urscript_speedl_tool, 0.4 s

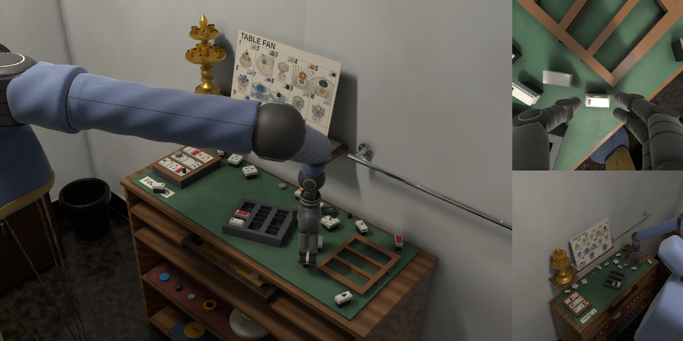R 143 1174 1293, -1 100 -3, -8 -3 -100, 55, tips 0 -40 177, 15 38 178, -15 38 178. Base. Camera 1238, -1 56 83, 100 1 0

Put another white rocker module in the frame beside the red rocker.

speedl(in_tool([-0.001, -0.001, 0.031, 0.00, 0.00, 0.00]), a=5)
rq_move(167)
set_thumb([0.000, 0.000, 0.000])
set_index([0.000, 0.001, 0.000])
set_middle([0.000, -0.002, 0.000])
set_base([0.000, 0.000, 0.000])
